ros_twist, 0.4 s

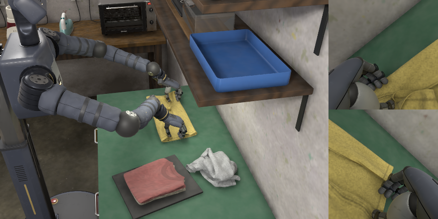R 604 -40 824, 0 -1 -100, 100 1 0, 31, tips 15 23 124, 21 70 126, 4 70 125, -13 70 121, -27 72 109. L 670 259 828, 0 0 -100, -100 0 0, 32, tips 15 -23 124, 21 -70 126, 4 -70 126, -12 -70 121, -28 -72 109. Base. Camera 297 -1311 1856, 16 81 -56, 98 -21 -2

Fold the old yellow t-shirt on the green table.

right_twist: {linear: {x: 0.030, y: -0.001, z: 0.001}, angular: {x: 0.00, y: 0.00, z: 0.00}}
right_gripper: {position: 0.031}
right_thumb: {thumb_x: 0.000, thumb_y: 0.000, thumb_z: 0.000}
right_index: {index_x: 0.000, index_y: 0.000, index_z: 0.000}
right_middle: {middle_x: 0.000, middle_y: 0.000, middle_z: 0.000}
right_ring: {ring_x: 0.000, ring_y: 0.000, ring_z: 0.000}
right_little: {little_x: 0.000, little_y: 0.000, little_z: 0.000}
left_twist: {linear: {x: 0.032, y: -0.001, z: 0.001}, angular: {x: 0.00, y: 0.00, z: 0.00}}
left_gripper: {position: 0.032}
left_thumb: {thumb_x: 0.000, thumb_y: 0.000, thumb_z: 0.000}
left_index: {index_x: 0.000, index_y: 0.000, index_z: 0.000}
left_middle: {middle_x: 0.000, middle_y: 0.000, middle_z: 0.000}
left_ring: {ring_x: 0.000, ring_y: 0.000, ring_z: 0.000}
left_little: {little_x: 0.000, little_y: 0.000, little_z: 0.000}
cmd_vel: {linear: {x: 0.000, y: 0.000}, angular: {z: 0.000}}
